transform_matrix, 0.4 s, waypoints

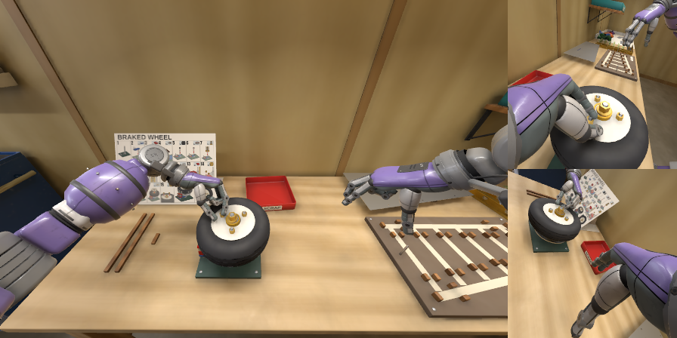R 415 -265 1070, 0 0 -100, 70 71 0, 96, tips 15 -12 123, 23 106 124, 6 106 125, -10 40 66. L 480 95 995, -57 -38 -73, -56 83 -1, 5, tips 15 -30 125, 17 -56 123, 6 -43 74, -10 -40 66. Base. Head 0 34. Camera 163 0 1359, 83 0 -56, 0 -100 0
right matrix: -0.709 0.705 0.004 0.415 0.705 0.709 -0.002 -0.265 -0.004 0.001 -1.000 1.070; gripper: 0.096; thumb: 0.015 -0.012 0.123; index: 0.023 0.106 0.124; middle: 0.006 0.106 0.125; ring: -0.010 0.040 0.066
left matrix: -0.608 -0.557 -0.566 0.480 -0.402 0.831 -0.385 0.095 0.684 -0.006 -0.729 0.995; gripper: 0.005; thumb: 0.015 -0.030 0.125; index: 0.017 -0.056 0.123; middle: 0.006 -0.043 0.074; ring: -0.010 -0.040 0.066
base: 0.000 0.000 0.000
head: 0.001 0.600

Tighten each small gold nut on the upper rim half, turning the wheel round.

right matrix: -0.709 0.705 0.003 0.416 0.705 0.709 -0.001 -0.266 -0.003 0.001 -1.000 1.070; index: 0.023 0.106 0.125; middle: 0.007 0.107 0.125
left matrix: -0.606 -0.557 -0.567 0.480 -0.408 0.830 -0.380 0.094 0.683 0.001 -0.731 0.990; gripper: 0.015; thumb: 0.015 -0.029 0.125; index: 0.011 -0.076 0.127
